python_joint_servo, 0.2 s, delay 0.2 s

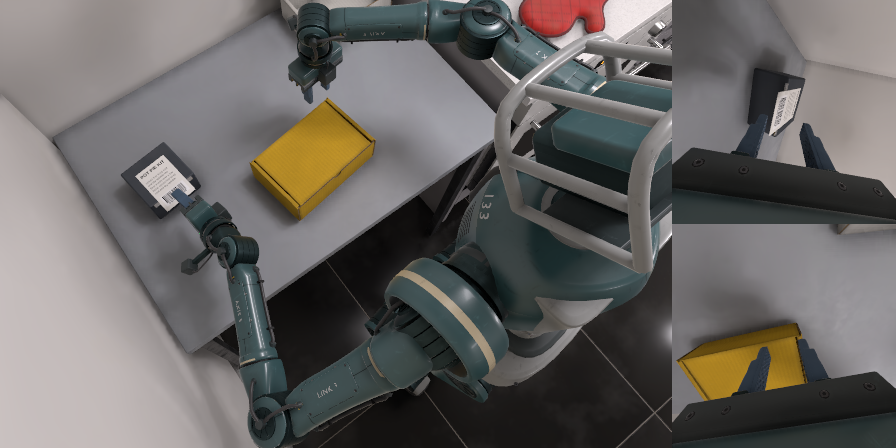R joints 89 0 -97 47 -87 84 -136, 582 -10 133, 1 0 -100, 4 -100 0, 40. L joints 15 56 -28 105 8 -39 144, 573 363 106, 90 5 -43, 42 1 91, 47. Torso joints 422. Base. Camera 62 410 1121, 25 -23 -94, -67 -74 1
right.servo_j([1.551, 0.008, -1.685, 0.818, -1.513, 1.470, -2.377])
right.gripper.move(0.040)
left.servo_j([0.254, 0.973, -0.483, 1.838, 0.139, -0.684, 2.518])
left.gripper.move(0.047)
torso.move(0.422)
base.move(0.000, 0.000, 0.000)

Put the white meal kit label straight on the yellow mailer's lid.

left.servo_j([0.349, 0.884, -0.528, 1.698, 0.149, -0.650, 2.450])
